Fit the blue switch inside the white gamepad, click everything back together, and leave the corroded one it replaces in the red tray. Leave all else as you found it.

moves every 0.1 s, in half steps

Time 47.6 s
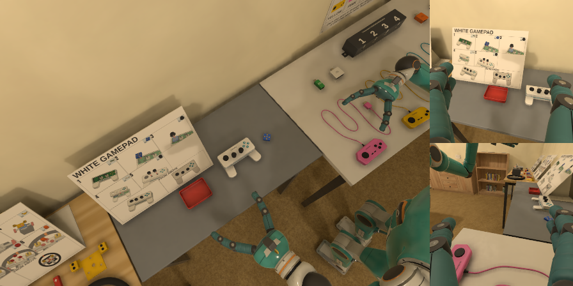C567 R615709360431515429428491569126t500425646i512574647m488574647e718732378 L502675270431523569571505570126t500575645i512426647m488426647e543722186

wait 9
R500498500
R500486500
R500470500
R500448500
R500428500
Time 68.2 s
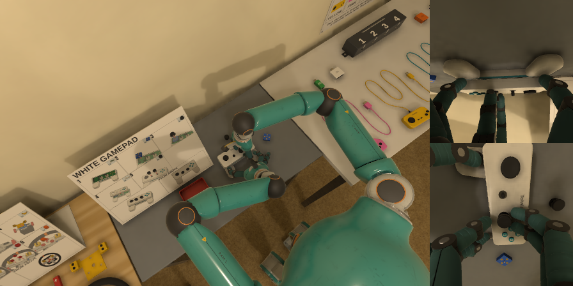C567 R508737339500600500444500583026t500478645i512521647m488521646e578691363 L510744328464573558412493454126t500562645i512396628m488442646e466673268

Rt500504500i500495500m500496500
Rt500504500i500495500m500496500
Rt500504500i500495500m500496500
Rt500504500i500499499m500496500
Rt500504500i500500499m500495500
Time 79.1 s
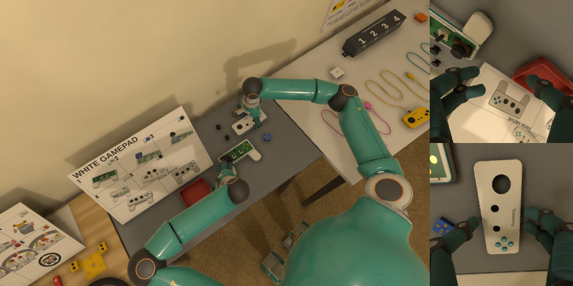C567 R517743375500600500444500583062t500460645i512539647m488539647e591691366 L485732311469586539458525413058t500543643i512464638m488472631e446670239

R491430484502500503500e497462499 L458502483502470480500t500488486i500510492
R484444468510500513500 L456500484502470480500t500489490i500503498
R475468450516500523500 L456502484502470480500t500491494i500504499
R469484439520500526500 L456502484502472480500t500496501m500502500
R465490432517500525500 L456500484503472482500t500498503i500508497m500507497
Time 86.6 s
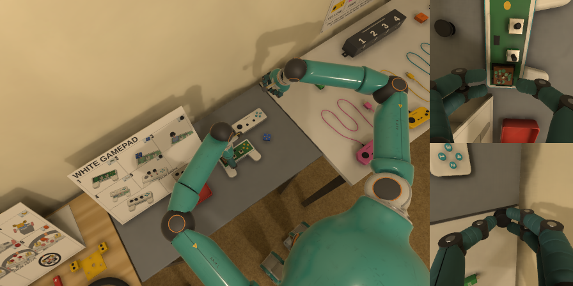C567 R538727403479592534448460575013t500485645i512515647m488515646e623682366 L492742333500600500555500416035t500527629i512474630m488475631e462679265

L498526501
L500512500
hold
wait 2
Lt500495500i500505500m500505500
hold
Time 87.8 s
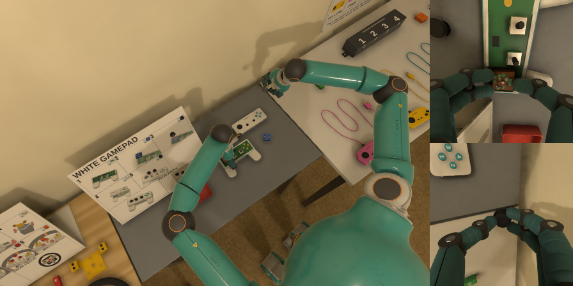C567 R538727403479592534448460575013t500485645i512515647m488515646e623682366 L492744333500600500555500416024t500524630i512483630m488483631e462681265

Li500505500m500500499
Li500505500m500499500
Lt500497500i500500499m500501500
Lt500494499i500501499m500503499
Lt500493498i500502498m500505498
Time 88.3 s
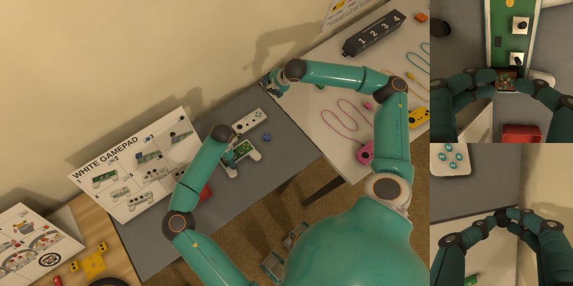C567 R538727403479592534448460575013t500485645i512515647m488515646e623682366 L492744333500600500555500416022t500524630i512485631m488485631e462681265

L500492500i500504498
L500476500
L500458496500496500500
L498448489502492499500
L499452478503482498500
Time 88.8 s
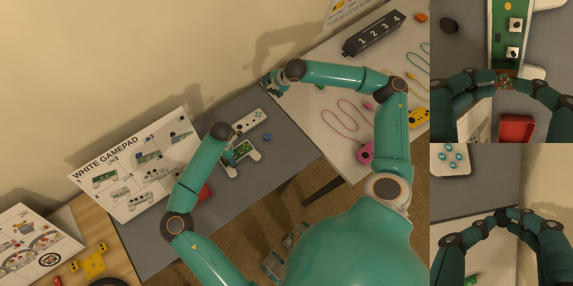C567 R538727403479592534448460575013t500485645i512515647m488515646e623682366 L492736332500600501557500418021t500524630i512485631m488485630e461677263

L496468465504472500500
L495482459504466500500
L494486457506464499500
L494488457505464497500
L491488461505464497500
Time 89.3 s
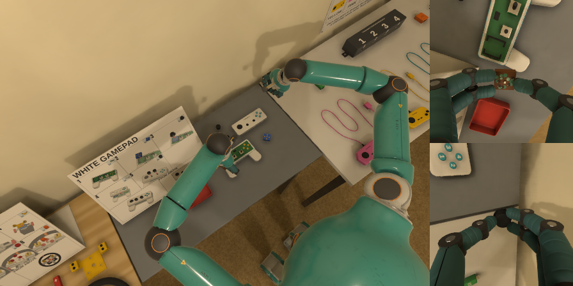C567 R538727403479592534448460575013t500485645i512515647m488515646e623682366 L491730322501600506579503439021t500524630i512485631m488485630e453672253

L488490463506464499500
L484492465506464499500
L480494470503464498500
L477496472503464498500e484486461
Re501492502 L473498474506466499500
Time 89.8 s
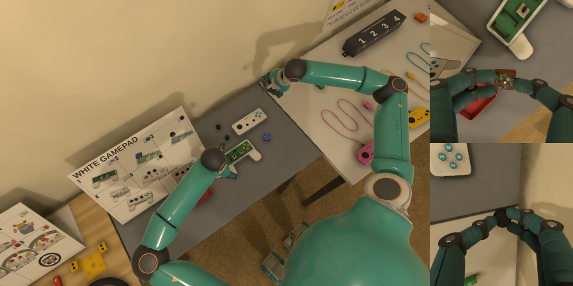C567 R538727403479592534448460575013t500485645i512515647m488515646e623682366 L486729313499599511595504470021t500524630i512485631m488485630e447670242

L472498475506466499500
L470502476504464500500
L469506479504464500500
L468506481506464499500
L467506480506464499500
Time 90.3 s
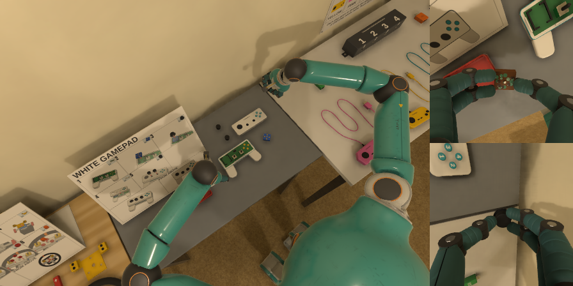C567 R538727403479592534448460575013t500485645i512515647m488515646e623681365 L478729307495599516600504503021t500524630i512485631m488485630e444669232

L467508480506464499500
L467510480506466499500
L466512481506466499500
L466514481506464499500
L469514483504464500500
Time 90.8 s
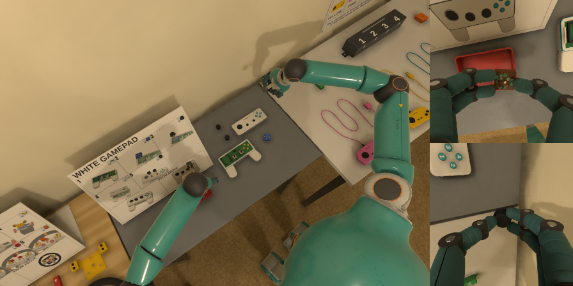C567 R538727403479592534448460575013t500485645i512515647m488515646e623681365 L468732302491598520593502536021t500524630i512485631m488485630e441671223

L472516484504466500500
L477520488504474500500
L484524493503486501500
L493522495
L499512498
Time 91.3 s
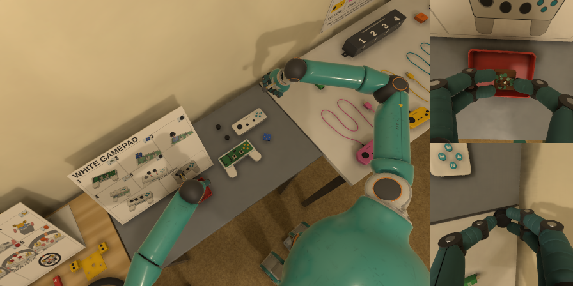C567 R538727403479592534448460575013t500485645i512515647m488515646e623681365 L463737299487597520585500553021t500524630i512485631m488485630e440673219

L500502500500500500500
hold
hold
L498512501t500494497m500503499
L497524502500502500500
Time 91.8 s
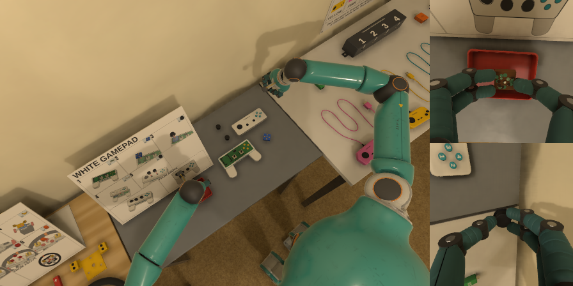C567 R538727403479592535448460575013t500485645i512515647m488515646e623681365 L463739299487597520585500553021t500524630i512485631m488485631e440674219

Rt500507498i500492497m500493498 L497534502e498508501
L498534501
L500528500
L500520500
L500510500
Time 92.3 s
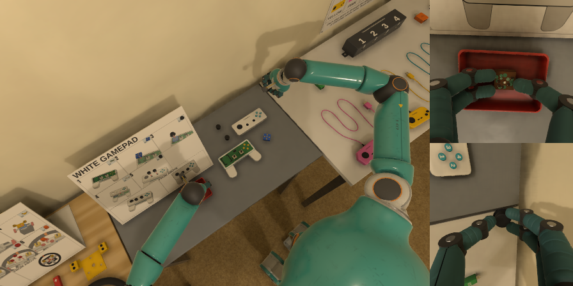C567 R538727403479592535448460575013t500484646i512514646m488514646e623681365 L462746300487597521585500553021t500524630i512485631m488485631e440676220

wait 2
Lt500497498i500502499m500502499
Lt500501500i500501500m500501500
Lt500502500i500498500m500498500
Lt500503500i500497500m500497500
Lt500503500i500495500m500495500
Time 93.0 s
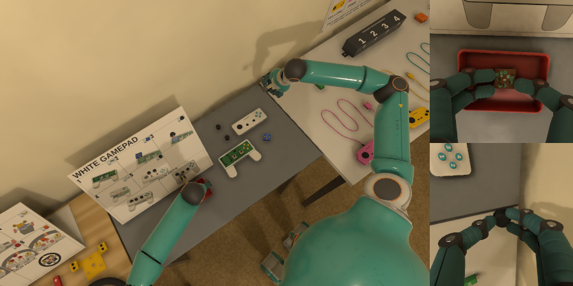C567 R538727403479592534448460575013t500484646i512514646m488514646e623681365 L463747300487597520585500553024t500525630i512484631m488484631e440677220

L500500500t500499500i500494500m500495500
Lt500497500i500496500m500496500
hold
L500490500
L500472500t500499500
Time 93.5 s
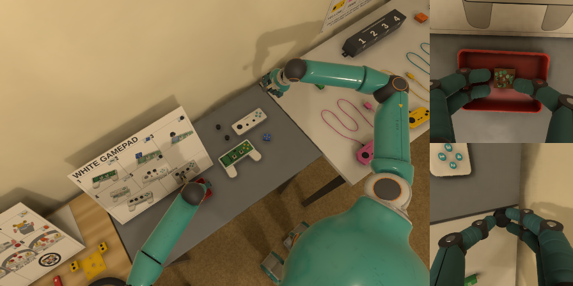C567 R538727403479592534448460575013t500484646i512514646m488514646e623681365 L463746300487597521585500553028t500523630i512479631m488479631e440676220

Rt500509497i500494498m500495498 L508452507502502499500
L522434517503508501500
L543440535506514503500
L567462556510520506500e513484555
L580484567510524506500e519490572
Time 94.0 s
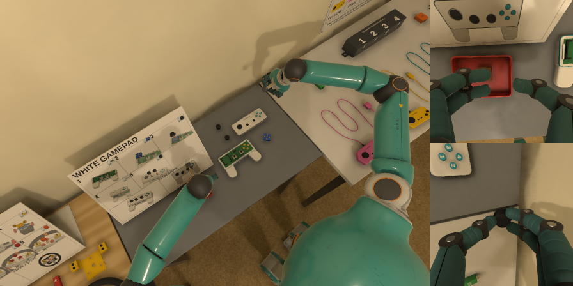C567 R538727403479592535448460575013t500485646i512514646m488515646e623681365 L472733307488596527590500544027t500523630i512479631m488479631e442671226

L587490570512526505500
L587492570510526506500
L585494571507526505500
L585496571505526501500
L587498570503528501500e545502578
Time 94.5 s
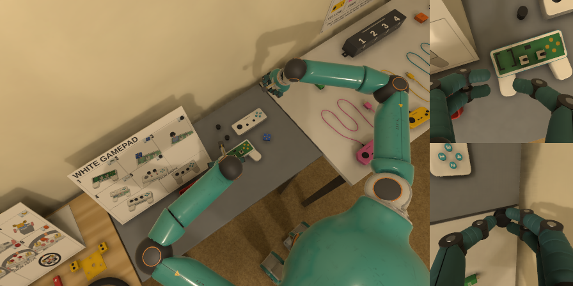C567 R538727403479592535448460575013t500485646i512514646m488515646e623681365 L496731326492593536598501521027t500523630i512479631m488479631e450672249

L584500569501526502500e555496579
L581504568497524502500
L577506564487524501500
L570506561477522500500
L565506557472520500500
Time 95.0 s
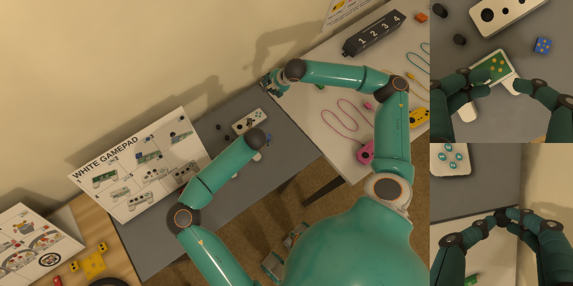C567 R538727403479592535448460575013t500485646i512514646m488515646e623681365 L516732342498595530600503499027t500523630i512479631m488479631e469673270

L563506553470518501500
L560508551472518500500
L547512542477516500500
L539516535479514500500
L528522525486508499500
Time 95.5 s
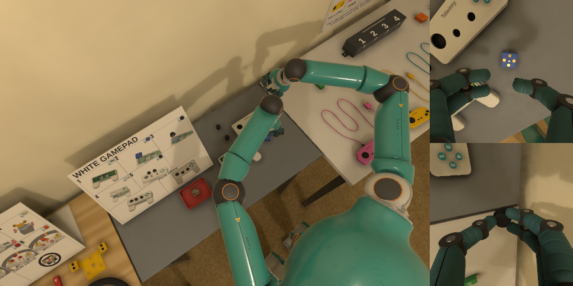C567 R538727403479592535448460575013t500485646i512514646m488515646e623681365 L532735355500600502598500481027t500523630i512479631m488479631e499677286

L515532514
L504530507
L499514503501500502500
hold
hold
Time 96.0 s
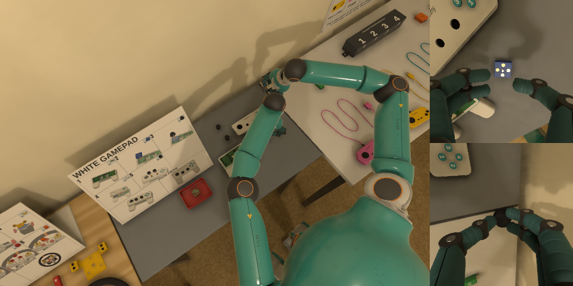C567 R538727403479592534448460575013t500485646i512514646m488515646e623681365 L535740357500600500598500480027t500523630i512479631m488479631e506681288

L500502500i500499500m500499500
L499518503t500504500i500496500m500496500
L500534504502502499500
L502538503t500503500
L501536502
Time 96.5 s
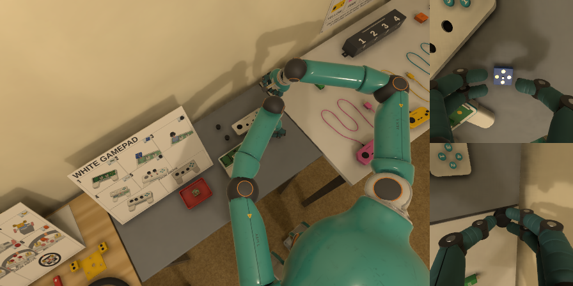C567 R538727403479592534448460575013t500485646i512514646m488515646e623681365 L535746358500600501598500479034t500526630i512475631m488475631e506684288

L500522500
hold
hold
L500500500t500494500i500505500m500505500
Lt500493500
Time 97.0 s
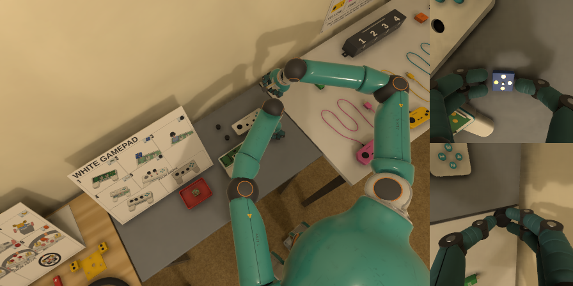C567 R538727403479592535448460575013t500485646i512514646m488515646e623681365 L535748358500600501598500479030t500524630i512477631m488477631e506685288

Li500506500m500505500
Li500506500m500505500
Li500506500m500505500
Lt500503500i500501500m500501500
Lt500500498i500501499m500501499
L500502500t500498498
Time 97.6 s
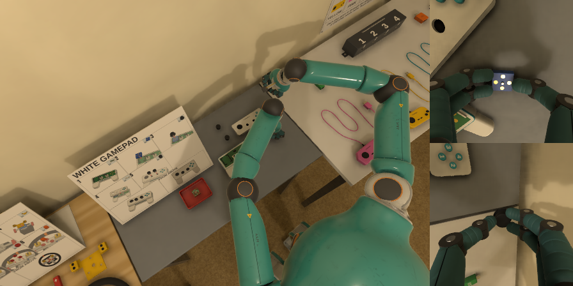C567 R538727403479592535448460575013t500485646i512514646m488515646e623681365 L535748358501600501598500479023t500522630i512482631m488482631e506685288

L500498500t500496498i500504498m500504498
L500482500t500496499m500504499
L499464498
L493440495501502502500
L486430492505506501500
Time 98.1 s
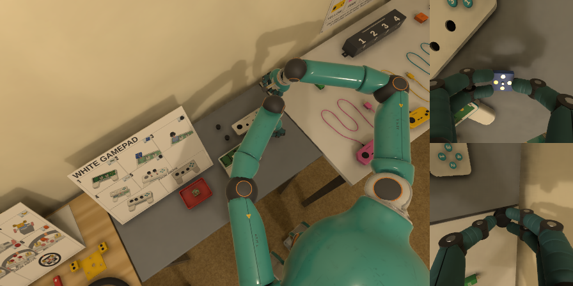C567 R538727403479592534448460575013t500485646i512514646m488515646e623681365 L534741357500600501598500478022t500522630i512483631m488483630e505681287

L473444486515512503500
L464472477522520506500
L456488472526524505500
L454492469525526504500
L450494466519528505500
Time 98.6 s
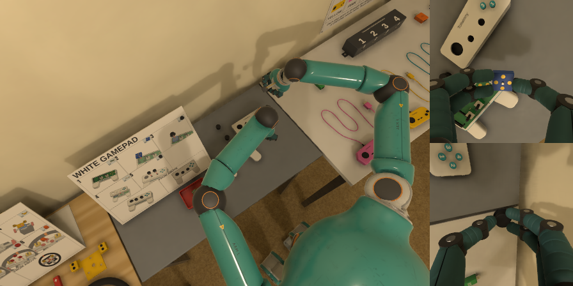C567 R538727403479592534448460575013t500485646i512514646m488515646e623681365 L525733353498598519593509464022t500522630i512483631m488483630e481674278

L445496465514530508500
L438498462506532510500
L433500460498534513500
L437502463492532509500
L444504468485530506500
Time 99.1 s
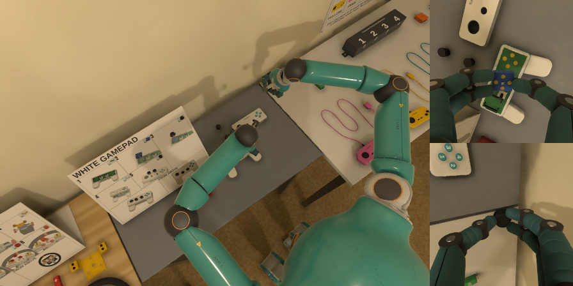C567 R538727403479592534448460575013t500485646i512514646m488515646e623681365 L508732342497596526575519437022t500522630i512483631m488483630e464673266

L446506471477528504500
L450508474472526500500
L456508477471524498500
L460510479474522499500
L473516486484516500500
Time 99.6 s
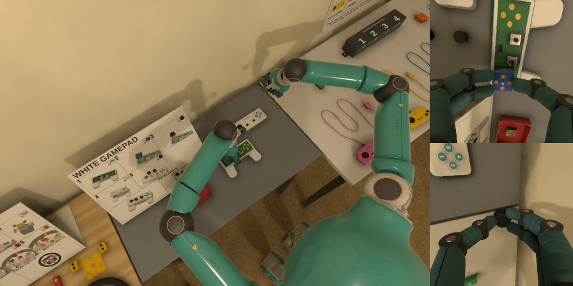C567 R538727403479592535448460575013t500485646i512514646m488515646e623681365 L495734335500600504558503418022t500522630i512483631m488483631e462675264

L485522490491508501500
L494516497
hold
Lt500495497i500503499
hold
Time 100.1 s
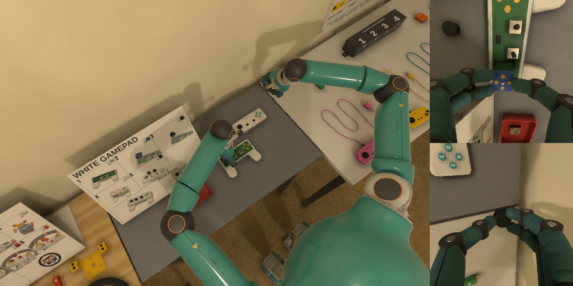C567 R538727403479592535448460575013t500485646i512514646m488515646e623681365 L493737333500600500555500416022t500522630i512483631m488483631e462676265

L500500500501500502500
L502508499501500506500
L502516499502498511500
L503522498500498512500
L502522499500498512500
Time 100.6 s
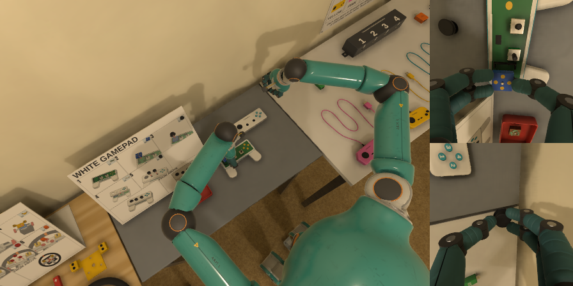C567 R538727403479592535448460575013t500485646i512514646m488515646e623681365 L493739333495600501555504417022t500521629i512483631m488483631e463677266

L502520499501500509500
L502516499
L503510498
L502504496
Rt500509496i500495498 L503502498
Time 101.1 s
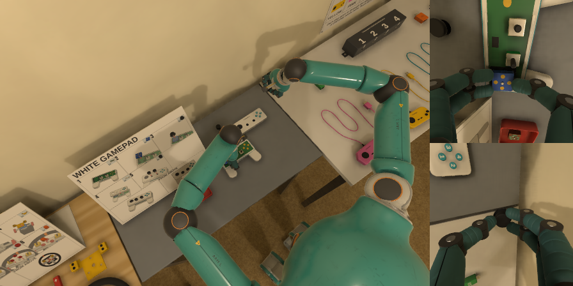C567 R538727403479592534448460575013t500485646i512514646m488515646e623681365 L493743333490599501555507417022t500521629i512483631m488483631e463678266

L503500501
L501502502497500495500
L498504501498500489500
L498504501497500488500
L498504501497500488500
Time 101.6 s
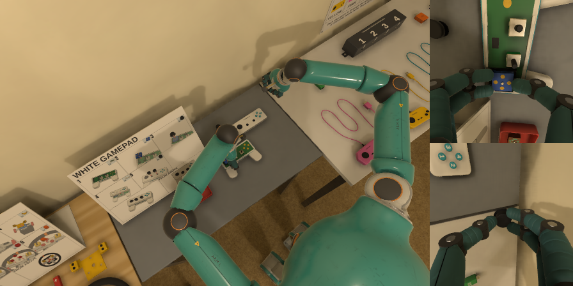C567 R538727403479592534448460575013t500485645i512515647m488515646e623681365 L493744333496600499555502417022t500521629i512482631m488482631e463679266

hold
hold
Lt500497499i500503500m500503499
Lt500499500i500501500m500501500
Lt500501500i500499500m500499500
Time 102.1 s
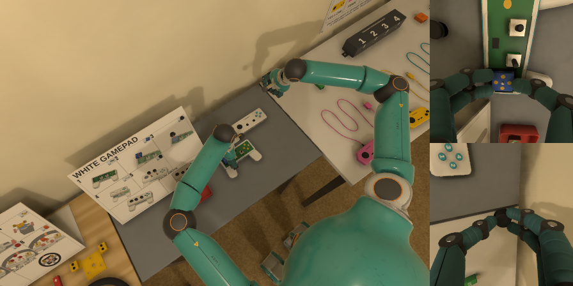C567 R538727403479592535448460575013t500485645i512515647m488515646e623681365 L493744333499600499555500417022t500522630i512483631m488483631e462680266

R499500498 Lt500502500i500497500m500497500
R491498484498500501500 Lt500504500i500496500m500496500
R479496468497500502500 Lt500505500i500495500m500495500
R464494447495500503500 Lt500503500i500495500m500495500
R454494429495498503500 L500498500t500501500
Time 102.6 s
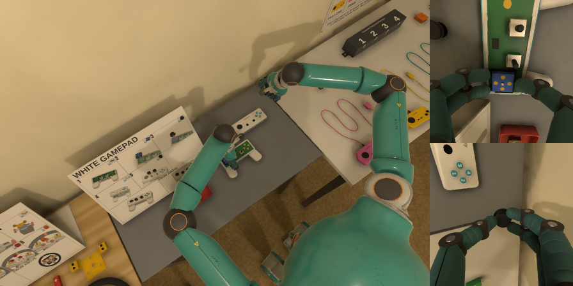C567 R534726397478592532449461576013t500485645i512515647m488515646e620681366 L494745333499600499555500417031t500526630i512478631m488478631e463680266

R447494417493498504500 L500486500
R443496410491498505500 L499470498e501474497
R442498409491498505500 L495450491502502499500e492468486
R442500409493498504500 L488440479504506502500e482464478
R442502409494498506500e443506501 L473452458509514508500
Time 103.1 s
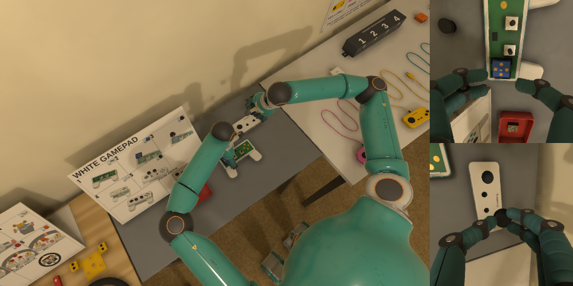C567 R520725375474593527449463578013t500485645i512515647m488515646e607684367 L493737332499600500554501416033t500526630i512476631m488476631e461674263

R442506409491498505500e436506498 L461474437514522513500
R440506410488498500500 L450486430515524514500
R441512411488500491500 L443494434515524514500
R440514412484500481500 L439500438515526514500
R440516412482500473500 L435504441515526514500
